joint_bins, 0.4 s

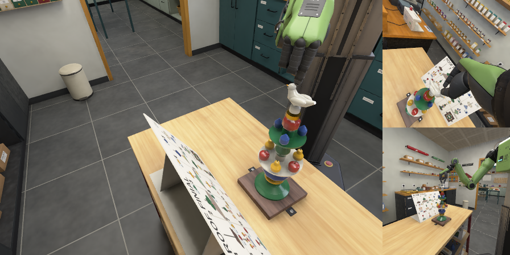R joints 28 9 117 -109 13, 548 -219 1172, 0 0 -100, 97 -25 0, 0, tips 15 37 125, 16 56 125, 6 44 74, -10 40 67. Torso joints 890. Camera 975 -286 1403, -68 -28 -67, -31 95 -8

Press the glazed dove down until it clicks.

127 130 127 129 132 0 128 128 128 128 128 128 128 128 128 128 128 128 128
